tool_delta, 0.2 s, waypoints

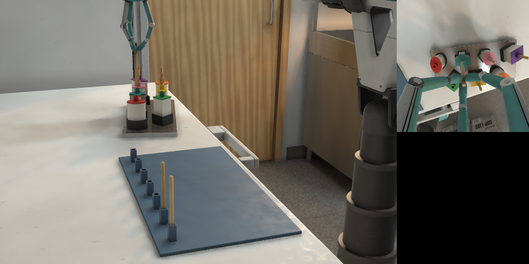R -195 309 1637, 0 100 0, 55 0 84, 5, tips 0 -8 199, 9 5 199, -8 5 200. Base. Camera 1425, 0 34 94, 100 0 0

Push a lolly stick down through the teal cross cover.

R499504503500500500495t500503499i497498499m504498499 B500500500
